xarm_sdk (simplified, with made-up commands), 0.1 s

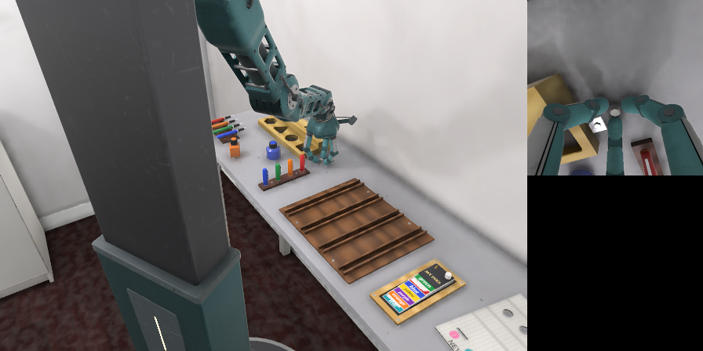R 568 36 10, 0 0 -100, -98 -19 0, 19, tips 0 -18 152, 15 9 152, -16 9 152. Base. Camera -450 -433 752, 67 46 -58, 53 -85 -5
arm.set_servo_cartesian([567.6, 35.7, 10.2, -180.0, 0.1, -79.1])
arm.set_gripper_position(111)
arm.move_thumb(0.0, -18.1, 152.3)
arm.move_index(15.4, 8.9, 152.3)
arm.move_middle(-15.5, 9.0, 152.2)
base.move(0.0, 0.0, 0.0)

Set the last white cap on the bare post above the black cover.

arm.set_servo_cartesian([567.4, 35.9, 8.5, -180.0, 0.1, -79.1])
arm.set_gripper_position(109)
arm.move_thumb(0.0, -18.0, 152.6)
arm.move_index(14.6, 8.4, 152.3)
arm.move_middle(-14.6, 8.4, 152.2)
